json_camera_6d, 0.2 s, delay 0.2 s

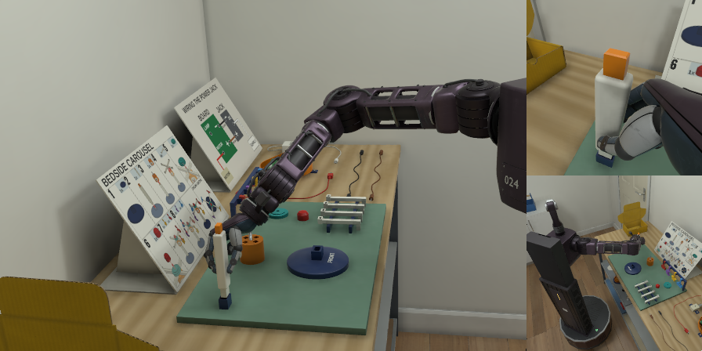R -83 185 1370, -7 97 -25, -97 -1 24, 15, tips 13 24 104, 20 52 105, 5 51 106, -8 34 51, -17 33 46. Base. Camera 730, -7 -94 -34
{"arm": {"position": [-0.083, 0.185, 1.370], "rotation": [-0.223, -0.259, -0.940, -0.972, -0.014, 0.235], "gripper": 0.015, "thumb": [0.013, 0.024, 0.104], "index": [0.020, 0.052, 0.105], "middle": [0.005, 0.051, 0.106], "ring": [-0.008, 0.034, 0.051], "little": [-0.017, 0.033, 0.046]}, "base": [0.000, 0.000, 0.000]}

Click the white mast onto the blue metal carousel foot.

{"arm": {"position": [-0.056, 0.119, 1.373], "rotation": [-0.223, -0.259, -0.940, -0.972, -0.013, 0.234], "gripper": 0.000, "thumb": [0.014, 0.039, 0.100], "index": [0.019, 0.045, 0.103], "middle": [0.005, 0.043, 0.102], "ring": [-0.008, 0.034, 0.049], "little": [-0.017, 0.033, 0.044]}, "base": [0.000, 0.000, 0.000]}
